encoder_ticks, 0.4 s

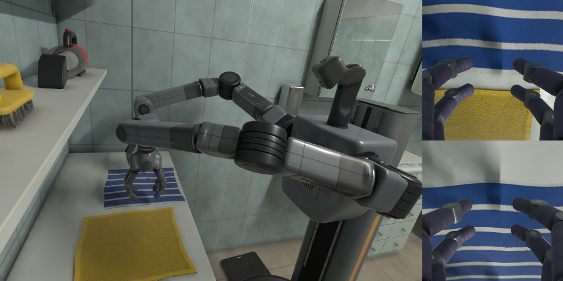R joints -41 121 22 80 -63 74 3, 625 -474 915, -1 -1 -100, -100 0 1, 56, tips 22 -38 176, 22 37 176, -22 37 176, -22 -37 176. L joints 106 -12 -120 48 -53 76 -129, 628 -229 913, -1 -4 -100, -100 0 1, 56, tips 22 37 176, 22 -38 176, -22 -38 176, -22 38 176. Torso joints 555. Camera 689 588 1445, -32 -88 -35, -95 30 11
1579,3427,2302,2957,1334,2885,2081,56,22,-38,176,22,37,176,-22,37,176,-22,-37,176,3259,1917,682,2592,1445,2918,577,56,22,37,176,22,-38,176,-22,-38,176,-22,38,176,555

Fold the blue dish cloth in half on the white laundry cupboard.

1538,3423,2301,2954,1341,2841,2073,56,22,-37,176,22,38,176,-22,38,176,-22,-38,175,3194,1833,685,2479,1401,2942,574,56,22,37,176,22,-38,176,-22,-38,176,-22,38,175,555
